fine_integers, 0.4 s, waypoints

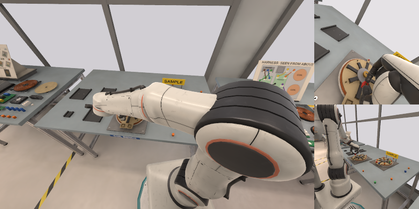R 465 286 79, 2 1 -100, 95 -31 2, 2, tips 24 50 154, 26 81 157, 9 64 89, -14 61 79, -31 59 72. Base. Head -8 47. Camera 19 146 630, 68 -10 -73, -14 -99 0
46469,28563,7932,25313,18455,328,159,2429,4957,15427,2581,8097,15694,916,6396,8926,-1406,6130,7914,-3112,5910,7175,0,0,0,-1398,8188

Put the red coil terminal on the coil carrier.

41947,31205,4740,25188,18810,112,0,2578,6327,14843,2820,6717,14984,919,6403,8925,-1425,6168,7882,-3054,5908,7178,1,10,1,-1376,8200
